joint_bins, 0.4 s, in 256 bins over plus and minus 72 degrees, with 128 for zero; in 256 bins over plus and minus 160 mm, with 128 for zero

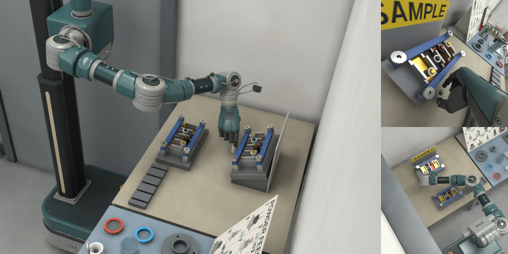R joints 83 10 -95 64 58 -95 135, 665 -20 59, 14 16 -98, 26 -96 -12, 17, tips 15 24 124, 15 69 126, 6 44 74, -10 40 66, -21 40 60. Torso joints 633. Base. Camera 909 -1338 1170, -24 74 -63, 94 34 5

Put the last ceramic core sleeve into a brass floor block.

125 127 127 126 126 130 128 45 128 128 128 128 128 128 128 128 128 128 128 128 128 128 128 128 128 128 128
